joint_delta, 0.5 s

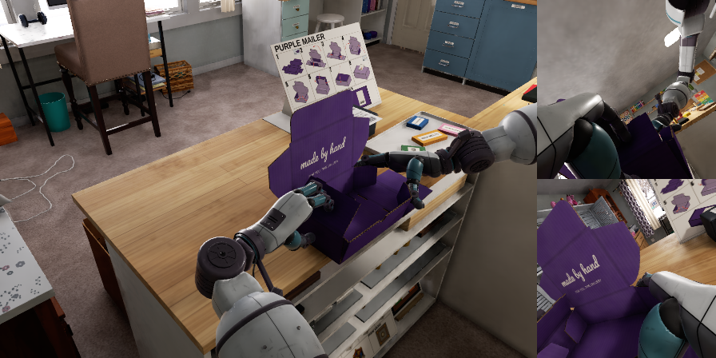R joints 40 66 -63 119 30 -3 99, 530 -111 47, -2 91 -40, 100 1 -3, 119, tips 21 -41 133, 30 155 135, 6 157 136. L joints 18 27 -3 105 115 -76 -75, 528 124 89, 8 -80 -59, -5 59 -81, 55, tips 22 -20 153, 30 -94 154, 6 -97 155. Torso joints 533. Base. Camera 105 647 652, 61 -56 -57, -68 -74 0

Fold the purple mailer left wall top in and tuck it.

R500499501500500498500500t500501500i500499501m500500499 L525537448546395530576484t500492499i500504500m500505500 B500500500
